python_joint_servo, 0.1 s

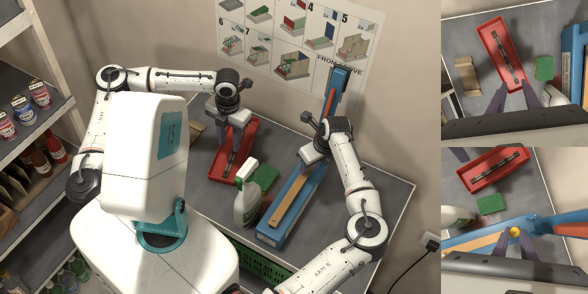R joints 96 15 -97 65 104 -74 -25, 583 -24 108, 7 24 -97, 96 -29 0, 27. L joints 100 42 -95 95 98 -91 63, 485 202 130, 0 0 -100, 16 -99 0, 40. Torso joints 398. Camera -146 -395 1253, 43 43 -79, 67 -74 -4
right.servo_j([1.670, 0.258, -1.699, 1.129, 1.810, -1.285, -0.433])
right.gripper.move(0.027)
left.servo_j([1.742, 0.726, -1.662, 1.665, 1.705, -1.582, 1.092])
left.gripper.move(0.040)
torso.move(0.398)

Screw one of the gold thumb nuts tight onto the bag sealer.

right.servo_j([1.726, 0.271, -1.771, 1.257, 1.724, -1.214, 0.161])
right.gripper.move(0.019)
left.servo_j([1.743, 0.726, -1.661, 1.664, 1.707, -1.584, 1.091])
torso.move(0.397)
